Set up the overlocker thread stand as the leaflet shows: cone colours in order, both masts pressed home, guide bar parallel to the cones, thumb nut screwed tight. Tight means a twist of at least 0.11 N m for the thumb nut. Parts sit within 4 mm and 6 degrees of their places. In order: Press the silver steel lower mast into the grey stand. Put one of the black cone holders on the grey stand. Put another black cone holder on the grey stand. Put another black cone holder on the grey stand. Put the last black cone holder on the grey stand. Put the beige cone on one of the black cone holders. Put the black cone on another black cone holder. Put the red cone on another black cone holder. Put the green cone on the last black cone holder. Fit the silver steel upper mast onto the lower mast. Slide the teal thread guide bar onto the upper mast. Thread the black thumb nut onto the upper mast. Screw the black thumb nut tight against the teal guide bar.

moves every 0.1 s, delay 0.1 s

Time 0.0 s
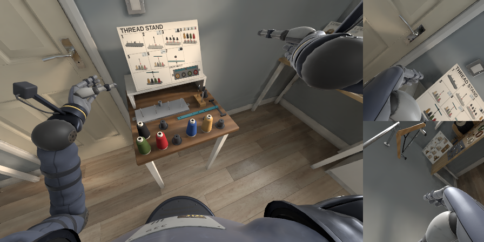C551 R568527347468510594594515530096t515488623i521606624m504606625r487607622l472604602e629519261 L431561342555503584583489446096t515512623i521394624m504394625r487393622l472396602e412625247

hold
R500499500 L500498500
R500495500e500495500 L500495500e500495500
R500489500e500489500 L500490500e500489499
R500484499e500484500 L500485500e500484498
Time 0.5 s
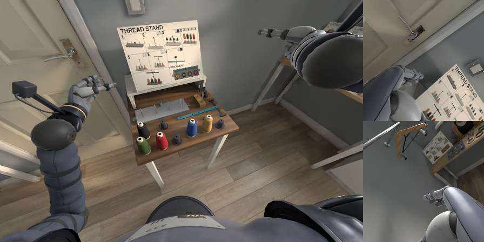C551 R568527347468511594594515530096t515488623i521606624m504606625r487607622l472604602e629520261 L431561341555503584583489446096t515512623i521394624m504394625r487393622l472396602e412626247

R500480499e500480500 L500480499e500480500
R500476500e500478500 L500476500e500478503
R500474500e499477499 L500473500e499477506
R500477500e500478499 L500476500e499478503
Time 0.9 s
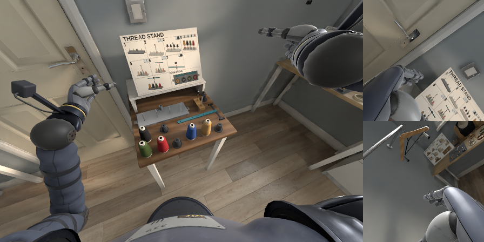C551 R568526347468511594594515530096t515488623i521606624m504606625r487607622l472604602e629520261 L431560342555503584583489446096t515512623i521394624m504394625r487393622l472396602e412626247

R500477500e500478500 L500477500e499478501
R500478500e500478500 L500478500e500478500
R500478500e500478500 L500478500e500479500
R500479500e500479500 L500480500e501480498
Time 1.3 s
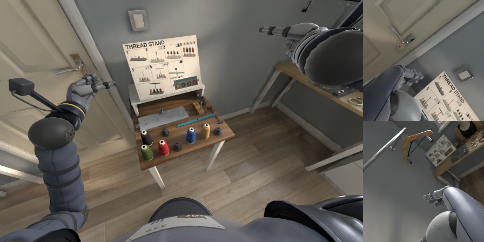C551 R568526347468511594594515530096t515488623i521606624m504606625r487607622l472604602e629520261 L431559342555503584583489446096t515512623i521394624m504394625r487393622l472396602e411626249

R500479500e500479500 L500479500e500479499
R500478500e500479500 L500478500e500479500
R500479500e500479500 L500479500e500479499
R500479500e500479500 L500479500e500479499
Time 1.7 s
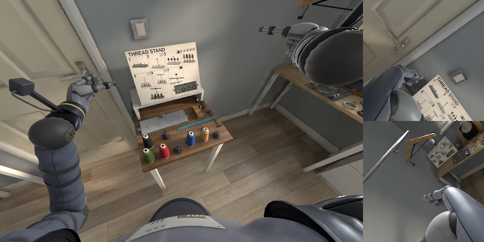C551 R568525347468510594594515530096t515488623i521606624m504606625r487607622l472604602e629520261 L431559342555503584583489446096t515512623i521394624m504394625r487393622l472396602e411626249

R500479500e500479500 L500479499e500479500
R500480500e500479500 L500480499e500480499
R500480499e500479500 L500480500e500480499
R500478499e500479500 L499478500e500479500
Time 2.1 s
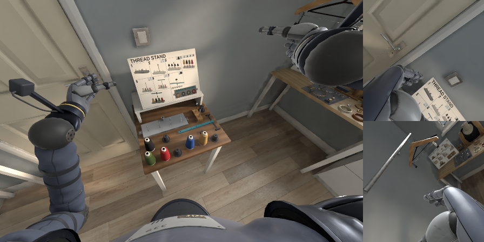C551 R568526348468511594594515530096t515488623i521606624m504606625r487607622l472604602e629520261 L431559341555503584583489446096t515512623i521394624m504394625r487393622l472396602e411626248

R500477500e500479500 L500477500e500478501
R500478500e500478500 L500479500e500479500
R500479500e500479500 L500480500e500479500
R500480500e500480500 L500481500e500480499
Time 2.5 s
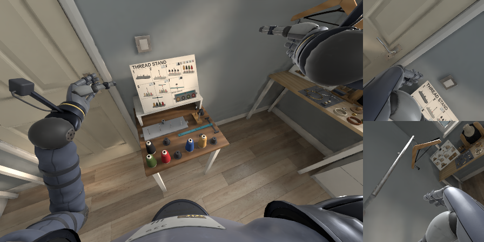C551 R568525347468510594594515530096t515488623i521606624m504606625r487607622l472604602e629519261 L431559342555503584583489446096t515512623i521394624m504394625r487393622l472396602e411626249

R500481500e500480501 L500481500e501480499
R500484500e500481501 L500483500e501481495
R500488500e500484502 L500487500e502484493
R500493500e500491501 L500493500e501491496
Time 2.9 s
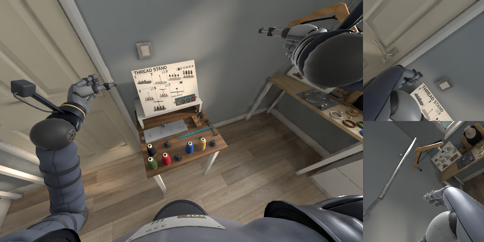C551 R568527347468510594594515530096t515488623i521606624m504606625r487607622l472604602e629520261 L431560342555503584583489446096t515512623i521394624m504394625r487393622l472396602e412626248

hold
hold
hold
hold
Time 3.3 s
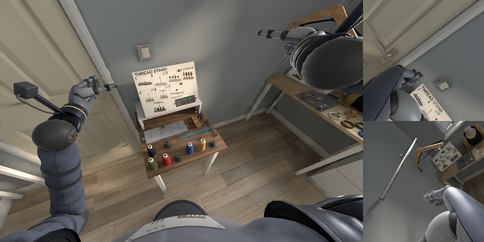C551 R568527347468511594594515530096t515488623i521606624m504606625r487607622l472604602e629519261 L431561342555503584583489446096t515512623i521394624m504394625r487393622l472396602e412625246

hold
B504500499
B515500495
B530500489
B542499485
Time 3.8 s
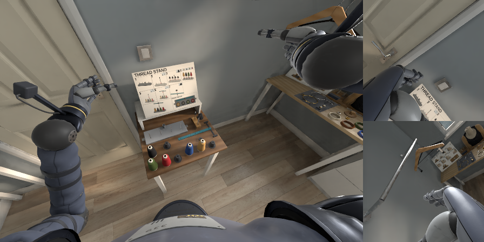C550 R568527348468510594594515530096t515488623i521606624m504606625r487607622l472604602e629519263 L431560342555502584583489446096t515512623i521394624m504394625r487393622l472396602e412626248

B546499484
B540500488
L500499498 B526500493
hold
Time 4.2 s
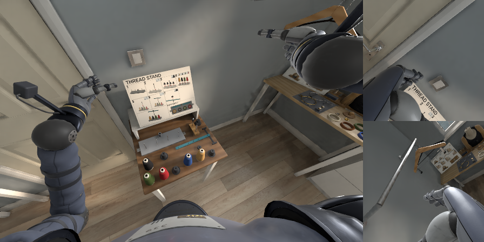C551 R568528347468511594594515530096t515488623i521606624m504606625r487607622l472604602e629519259 L431562341555503584583488446096t515512623i521394624m504394625r487393622l472396602e412625244

hold
hold
hold
hold
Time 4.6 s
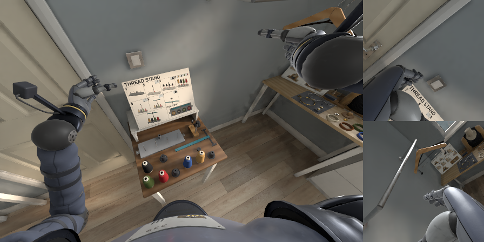C550 R568527348468510594594515530096t515488623i521606624m504606625r487607622l472604602e629519263 L431560342555502584583489446096t515512623i521394624m504394625r487393622l472396602e412626248

hold
hold
hold
hold
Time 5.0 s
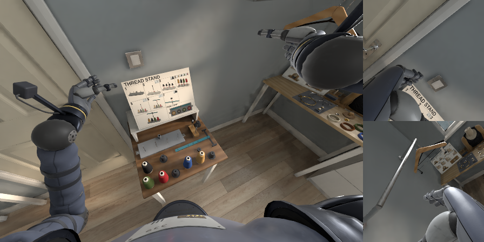C551 R568527347468511594594515530096t515488623i521606624m504606625r487607622l472604602e629519260 L431561341555503584583489446096t515512623i521394624m504394625r487393622l472396602e412625246

hold
hold
Ri499500500m500496500
Ri497500500m500476497r500484501l500495502
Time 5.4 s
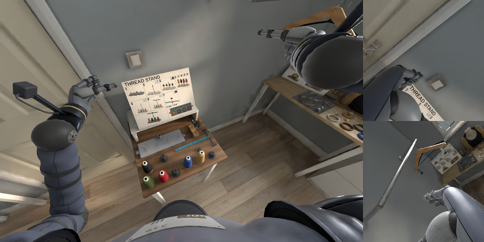C551 R568527347468511594594515530096t515488623i521606624m504606625r487607622l472604602e629519261 L431561342555503584583489446096t515512623i521394624m504394625r487393622l472396602e412625246

Ri496500500m501449480r500456492l502471507
Ri495500500m502445456r502438465l506442491
Rm502466457r503452448l507442463
Rm501488473r502478457l505467455
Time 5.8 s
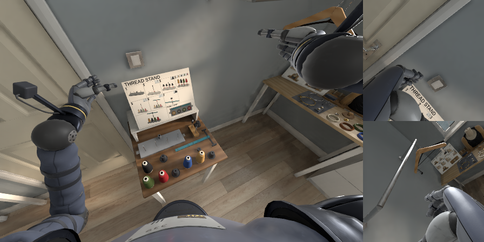C551 R568527348468510594594515530078t515488623i517605624m505556605r488561612l474572608e629519261 L431561342555503584583489446096t515512623i521394624m504394625r487393622l472396602e412625247

Rr501497480l501493467
Rm500499495r500500495l500500489
Rr500500498l501500498
Rr500501497l500500498
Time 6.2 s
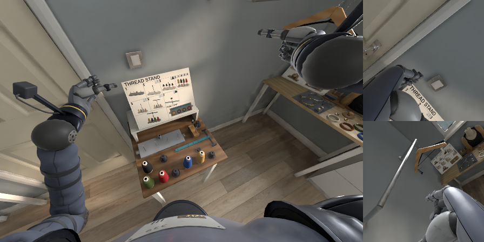C551 R568527347468511594594515530072t515488623i515605624m506544577r490540570l478539562e629519261 L431561342555503584583489446096t515512623i521394624m504394625r487393622l472396602e412625247

R500501500499500501500r500501497
R500505501498499503500r500500498l500500498
R500509502497498505500r500500499
R501514503494497508500e505509496
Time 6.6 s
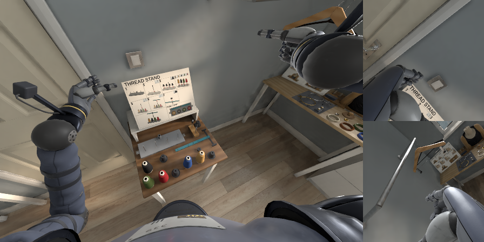C551 R568528348467511594594517531072t515488623i515605624m506544575r490540566l478539560e629520261 L431561342555503584583489446096t515512623i521394624m504394625r487393622l472396602e412625247

R500519503492495511500e506511493
R498522502491494515500e508515492
R495525501490493519500e509520493
R492527501488492523500e510523492
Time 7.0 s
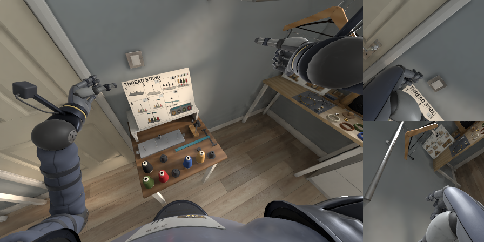C551 R567536349459515590587535534072t515488623i515605624m506544575r490540566l479539560e632524259 L431561342555503584583489446096t515512623i521394624m504394625r487393622l472396602e412625247

R487526500488490527500e510527491
R483524498488489532500e509531491
R479519496488489536500e508535493
R475512494489488540500e506539494
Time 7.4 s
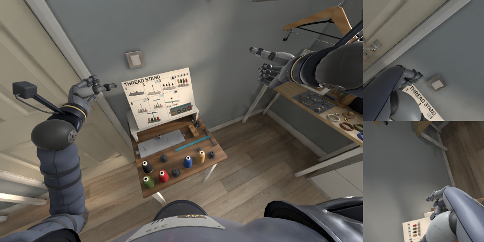C551 R561547348442510581561571535072t515488623i515605624m506544575r490540566l479539560e636535255 L431561342555503584583489446096t515512623i521394624m504394625r487393622l472396602e412625247

R473504494489488545500
R473493495490488549500
R477484497491489553500e499546499
R485475500491491556500e496551502
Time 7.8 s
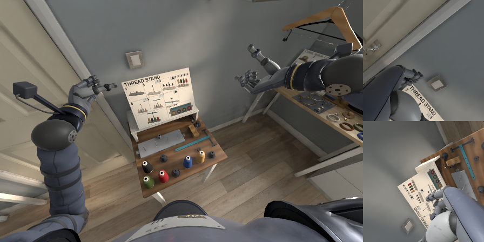C551 R550547346432480571499597526072t515488623i515605624m506544575r490540566l479539560e638551253 L431561342555503584583489446096t515512623i521394624m504394625r487393622l472396602e412625247

R494468503492493559500e493551503
R506467508491495561500e488550506
R517470514490497563500e485550509
R527477521488498563500
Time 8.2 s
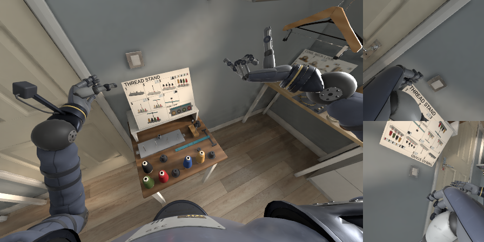C551 R548533347461441571423563511072t515488623i515605624m506544575r490540566l479539560e635571254 L431561342555503584583489446096t515512623i521394624m504394625r487393622l472396602e412625247

R533490527486500562500e476550515
R535506532483501561500e473546516
R532524536479503559500e470542519
R523539538476503556500e467539521
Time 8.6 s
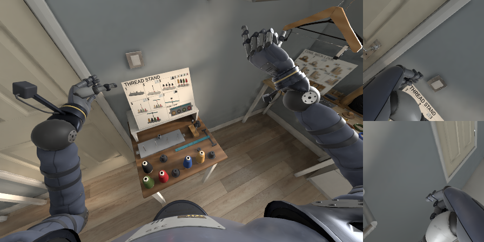C551 R563529359516447583402479506072t515488623i515605624m506544575r490540566l479539560e626591260 L431561342555503584583489446096t515512623i521394624m504394625r487393622l472396602e412625247

R510554537473502551500
R494564533471501546500
R479571528468500542500
R466573521466499537500e464520523
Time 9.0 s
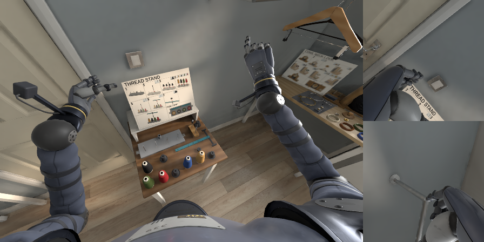C551 R569553374538506592442424529072t515488623i515605624m506544575r490540566l479539560e611606269 L431561342555503584583489446096t515512623i521394624m504394625r487393622l472396602e412625246

R457574515465498532500e466514523
R453574509465499527500e468510523
R454573504464500523500e471505522
R460570500464502519500e475500522
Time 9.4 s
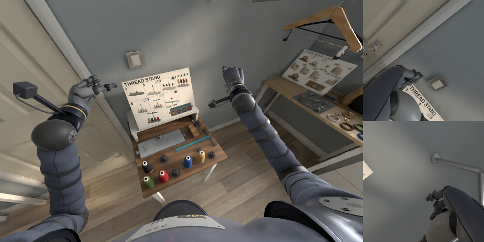C551 R552586381520565574479429568072t515488623i515605624m506544575r490540566l479539560e597613279 L431561342555503584583489446096t515512623i521394624m504394625r487393622l472396602e412625247

R467564496466504514500e479497521
R474556493470506510500e483496519
R479545491475506507500e485495516
R484536490478506505500e488495513
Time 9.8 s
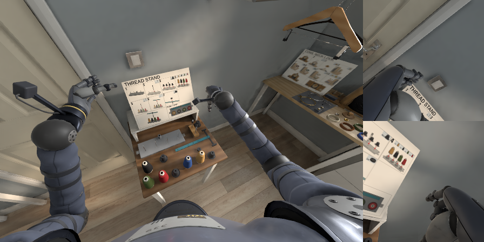C551 R536615378505594533496467594072t515488623i515605624m506544575r490540566l479539560e587612287 L431561342555503584583489446096t515512623i521394624m504394625r487393622l472396602e412625247

R487528490482505504500e490495511
R491521491486504502500e492496509
R494514493490503501500e494497506
R496508495494502500500e496498504
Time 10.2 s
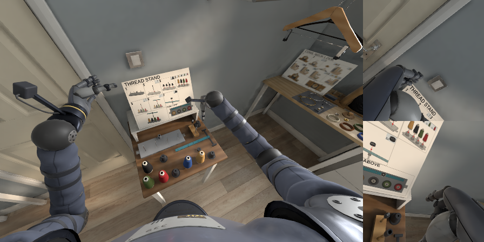C551 R530629373501600506505494600072t515488623i515605624m506544575r490540566l479539560e583610292 L431561342555503584583489446096t515512623i521394624m504394625r487393622l472396602e412625247

R498503498497501500500
hold
hold
hold
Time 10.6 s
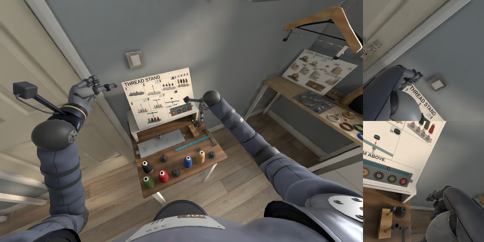C551 R529631371501600500507500600072t515488623i515605624m506544575r490540566l479539560e581610293 L431561342555503584583489446096t515512623i521394624m504394625r487393622l472396602e412625247

R501510500t500503501i500492502
R501522500t500511502i500483502
R500533500t500511501i500484501
R500536500t500513500i500489500
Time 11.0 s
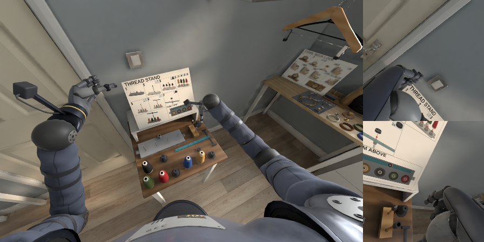C551 R529637371501600500506500600059t515494625i515593626m506544575r490540566l479539560e582611291 L431561342555503584583489446096t515512623i521394624m504394625r487393622l472396602e412625247

R500531500t500510500i500490500
R500522499t500511500i500488500
R500511500t500512500i500495500
Rt500510500i500495500
